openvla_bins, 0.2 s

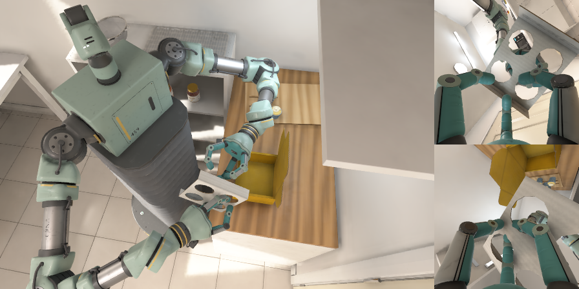R 28 170 755, 74 -35 57, -52 -84 17, 9, tips 0 -14 143, 9 8 144, -8 8 144. L 1 88 735, -57 71 -41, 6 53 84, 44, tips 0 30 132, 26 -15 133, -26 -15 133. Base. Camera 1099, -2 -49 -87

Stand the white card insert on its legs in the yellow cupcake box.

134 124 142 112 128 124 1 128 129 128 126 127 127 129 128 128 134 112 140 131 130 127 79 128 128 128 128 128 128 128 128 128 128 128 128
